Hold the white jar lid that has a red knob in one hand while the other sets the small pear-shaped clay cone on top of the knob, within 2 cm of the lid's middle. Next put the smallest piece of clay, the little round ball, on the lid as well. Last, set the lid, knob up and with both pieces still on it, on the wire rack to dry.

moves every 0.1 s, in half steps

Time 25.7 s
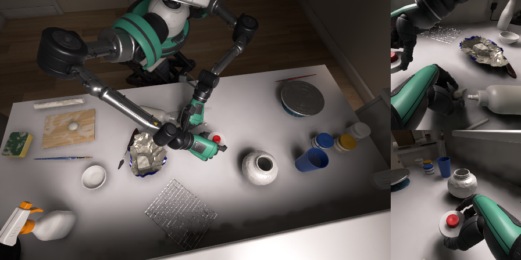C564 R521660316542577548575500434043t515508625i515587625m506546562r490543556l478541551e417587346 L486672340441581497490497599013t515473624i515433625m506456574r490460566l478461559e559637438

Li500505500
Lt500496500i500505500
Lt500499500i500501500
Lt500499500i500502500m500500499r500500499
Lt500498499i500502499m500500498l500500499
hold
Lr500500499
Lt500498500
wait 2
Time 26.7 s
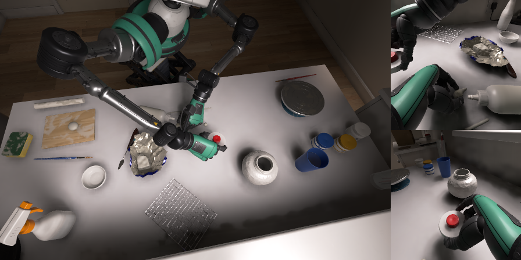C564 R521660316542577548575500434043t515508625i515587625m506546562r490543556l478541551e417587346 L486672340441581497490497599008t515469624i515437625m506456573r490460565l478461558e559637438

hold
L500482500
L500466500500498500500
L498460500500488500500e504468500
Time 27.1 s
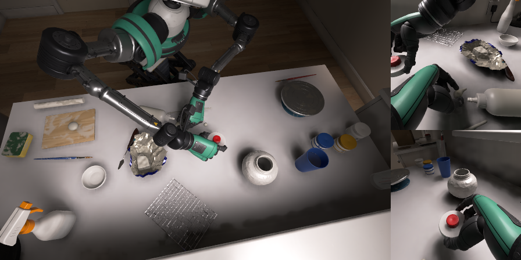C564 R521660316542576548575500434043t515508625i515587625m506546562r490543556l478541551e417587346 L486669340441581497490497599008t515469625i515437625m506456573r490460565l478461558e559636438

L500466502500476500500
L510474501498470500500
L518480500498466500500
L528482496498464502500
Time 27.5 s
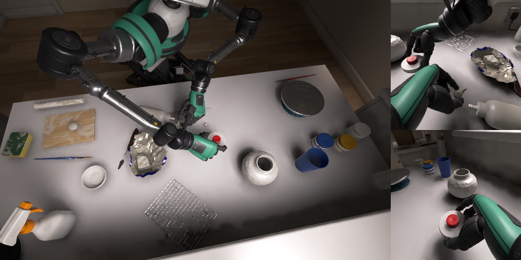C564 R521660316542577548575500434043t515508625i515587625m506546562r490543556l478541551e417587346 L489662340444581482466497594008t515469625i515437625m506456573r490460565l478461558e560630439

L538480493498464502500
L551478489500464502500e509482509
L561478489500464500500e509480509
L569478486498464500500e509484509
